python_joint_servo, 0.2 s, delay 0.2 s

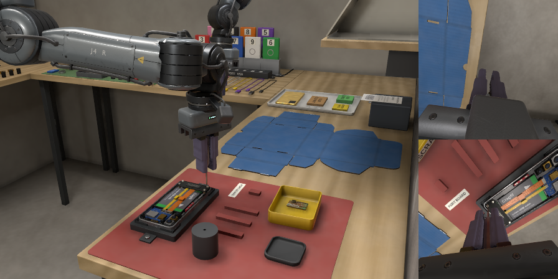R joints 12 5 -18 77 -71 -81 -64, 411 -111 77, 0 0 -100, -47 -88 0, 12. L joints 45 63 -92 117 -49 -29 40, 269 249 126, 0 -17 -99, -100 -1 0, 10. Torso joints 706. Base. Camera 754 -761 426, -42 83 -37, 89 45 -2
right.servo_j([0.206, 0.084, -0.319, 1.352, -1.245, -1.421, -1.117])
right.gripper.move(0.012)
left.servo_j([0.778, 1.105, -1.608, 2.047, -0.858, -0.499, 0.691])
left.gripper.move(0.010)
torso.move(0.706)
base.move(0.000, 0.000, 0.000)

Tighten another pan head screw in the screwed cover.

right.servo_j([0.210, 0.086, -0.323, 1.347, -1.244, -1.418, -1.801])
right.gripper.move(0.000)
left.servo_j([0.778, 1.104, -1.609, 2.046, -0.858, -0.499, 0.691])
